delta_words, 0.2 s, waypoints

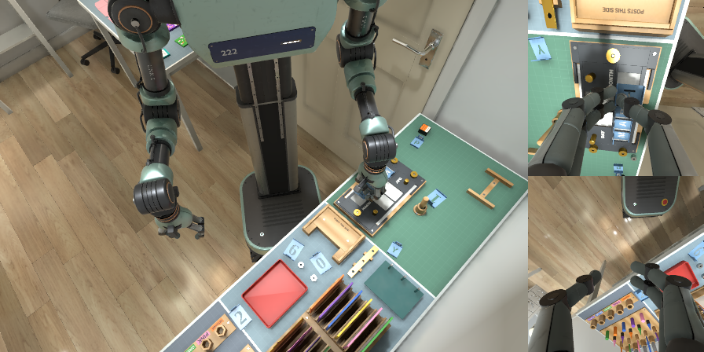R -299 867 323, 0 100 0, 99 0 12, 41, tips 0 -30 145, 12 28 147, -12 28 147. L 236 982 481, 5 100 -5, -68 7 73, 0, tips 0 8 146, 12 -7 147, -12 -7 147. Base. Camera 1069, -8 87 49, 100 10 0

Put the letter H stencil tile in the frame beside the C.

R right 0 open 1t500500500i500500500m500500500 L left 12 down 15 near 7 cw 1t500494498i500505498m500505498 B500500500
